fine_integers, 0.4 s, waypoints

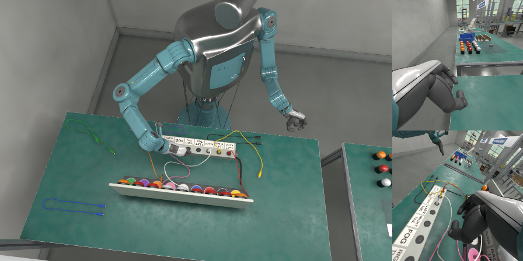R 369 -404 190, -16 20 -97, 76 64 1, 9, tips 17 30 106, 18 64 108, 6 44 74. L 556 177 160, 58 -17 -80, -28 -96 0, 10, tips 17 -29 106, 17 -65 108, 6 -43 74. Base. Camera 731 -567 1293, -34 23 -91, 50 87 3
36861,-40372,18965,-12241,-26335,-1677,906,1737,3004,10590,1774,6447,10772,632,4373,7409,55582,17745,16047,28672,-4041,9577,991,1745,-2913,10626,1748,-6474,10790,633,-4334,7406,0,0,0

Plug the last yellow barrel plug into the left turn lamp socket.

36869,-40393,18955,-12244,-26333,-1676,870,1741,2996,10591,1784,6447,10735,630,4351,7392,55569,17771,16028,28669,-4064,9565,1016,1744,-2853,10668,1728,-6442,10784,630,-4366,7423,321,885,-373
